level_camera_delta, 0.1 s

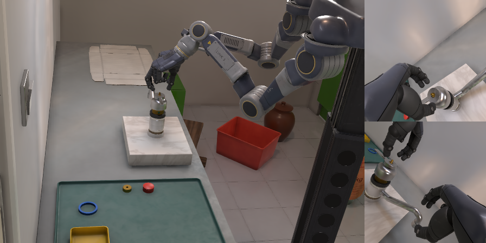R 2 683 1652, -29 94 -18, -80 -34 -49, 46, tips 15 17 124, 24 77 125, 7 77 125, -10 40 66, -21 39 60. L -3 642 1481, 0 100 0, 98 0 20, 42, tips 15 -18 124, 24 -75 125, 6 -75 125, -10 -40 66, -21 -39 59. Base. Camera 884, 5 46 89, 99 -11 0

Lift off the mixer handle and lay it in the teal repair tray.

R500500500500500500501t500499500i500500500m500500500r500500501l500500501 L500504500500500500501t500500500i500500500m500500500r500500500l500500500 B500500500
